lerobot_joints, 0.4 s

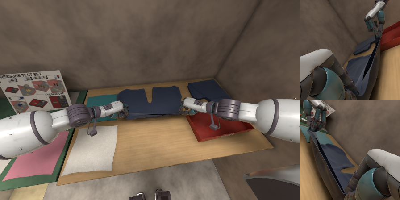R joints 61 85 -78 133 32 -16 37, 493 -251 146, 24 21 -95, 71 63 32, 0, tips 18 47 153, 25 64 155, 9 55 78. L joints 65 68 -79 129 50 -19 13, 517 104 143, 22 -33 -92, -48 78 -40, 0, tips 20 -47 154, 31 -64 155, 6 -62 155. Torso joints 526. Base. Camera 157 -9 696, 64 -7 -77, -12 -99 0
{"right_j1.pos": 61.0, "right_j2.pos": 85.5, "right_j3.pos": -77.7, "right_j4.pos": 132.9, "right_j5.pos": 31.6, "right_j6.pos": -16.5, "right_j7.pos": 37.3, "right_grip.pos": 0, "right_thumb_x.pos": 18.0, "right_thumb_y.pos": 47.1, "right_thumb_z.pos": 153.1, "right_index_x.pos": 25.3, "right_index_y.pos": 63.5, "right_index_z.pos": 154.8, "right_middle_x.pos": 9.0, "right_middle_y.pos": 55.5, "right_middle_z.pos": 78.3, "left_j1.pos": 65.3, "left_j2.pos": 68.3, "left_j3.pos": -78.9, "left_j4.pos": 128.8, "left_j5.pos": 49.6, "left_j6.pos": -18.6, "left_j7.pos": 12.6, "left_grip.pos": 0, "left_thumb_x.pos": 20.2, "left_thumb_y.pos": -46.9, "left_thumb_z.pos": 153.7, "left_index_x.pos": 31.3, "left_index_y.pos": -63.6, "left_index_z.pos": 155.3, "left_middle_x.pos": 6.0, "left_middle_y.pos": -61.8, "left_middle_z.pos": 154.7, "t1.pos": 526.0, "forward.pos": 0.0, "left.pos": 0.0, "turn_left.pos": 0.0}

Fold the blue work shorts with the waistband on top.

{"right_j1.pos": 56.9, "right_j2.pos": 86.0, "right_j3.pos": -80.0, "right_j4.pos": 133.5, "right_j5.pos": 28.2, "right_j6.pos": -15.0, "right_j7.pos": 35.5, "right_grip.pos": 0, "right_thumb_x.pos": 24.7, "right_thumb_y.pos": 77.9, "right_thumb_z.pos": 140.2, "right_index_x.pos": 31.1, "right_index_y.pos": 33.3, "right_index_z.pos": 139.7, "right_middle_x.pos": 9.0, "right_middle_y.pos": 55.5, "right_middle_z.pos": 78.2, "left_j1.pos": 58.8, "left_j2.pos": 69.2, "left_j3.pos": -79.1, "left_j4.pos": 129.8, "left_j5.pos": 43.5, "left_j6.pos": -16.2, "left_j7.pos": 12.5, "left_grip.pos": 0, "left_thumb_x.pos": 24.9, "left_thumb_y.pos": -80.2, "left_thumb_z.pos": 139.4, "left_index_x.pos": 28.1, "left_index_y.pos": -40.3, "left_index_z.pos": 144.4, "left_middle_x.pos": 6.8, "left_middle_y.pos": -51.7, "left_middle_z.pos": 149.3, "t1.pos": 526.0, "forward.pos": 0.1, "left.pos": 0.0, "turn_left.pos": 0.0}
